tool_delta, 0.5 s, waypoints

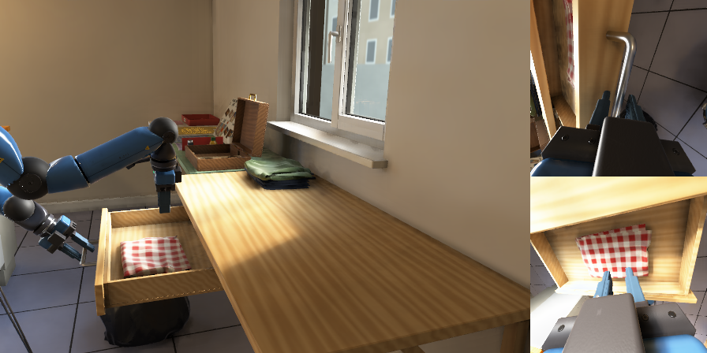R -277 373 1115, -9 97 25, 32 26 -91, 26. L -528 541 1156, 67 71 24, -66 71 -24, 31. Base. Camera 1264, 0 25 97, 100 -2 0

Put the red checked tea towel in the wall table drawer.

R500500500 L492495469495500496500 B500500500
